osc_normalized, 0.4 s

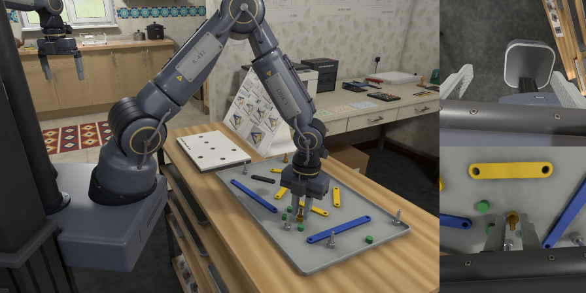R 130 -594 33, 0 0 -100, -50 -87 0, 20. L 402 191 327, 0 0 -100, 0 -100 0, 110. Base. Camera -544 -484 536, 89 14 -42, 14 -99 -2

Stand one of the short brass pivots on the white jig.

[0.002, 0.001, 0.000, 0.000, 0.000, 0.000, 1.00, 0.000, 0.000, 0.000, 0.000, 0.000, 0.000, -1.00, 0.000, 0.000, 0.000]
